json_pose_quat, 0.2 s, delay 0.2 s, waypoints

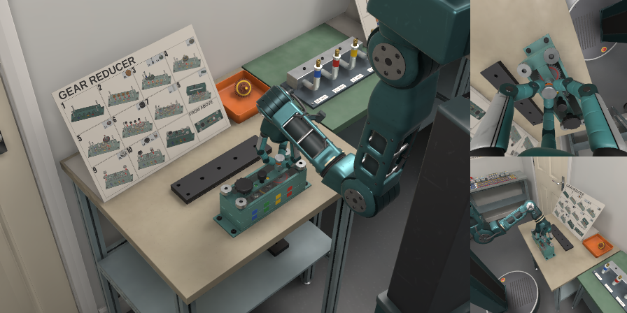R 403 -1 117, 1 0 -100, -65 76 -1, 16, tips 0 -16 151, 15 9 151, -15 8 151. Base. Camera -499 666 1243, 61 -36 -71, -52 -85 -1
{"arm": {"position": [0.403, -0.001, 0.117], "rotation": [0.006, -0.347, 0.938, -0.001], "gripper": 0.016, "thumb": [0.000, -0.016, 0.151], "index": [0.015, 0.009, 0.151], "middle": [-0.015, 0.008, 0.151]}, "base": [0.000, 0.000, 0.000]}

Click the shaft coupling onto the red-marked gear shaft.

{"arm": {"position": [0.401, 0.001, 0.104], "rotation": [0.003, -0.348, 0.937, 0.001], "gripper": 0.002, "thumb": [0.000, 0.006, 0.138], "index": [-0.014, -0.008, 0.130], "middle": [0.013, -0.008, 0.130]}, "base": [0.000, 0.000, 0.001]}
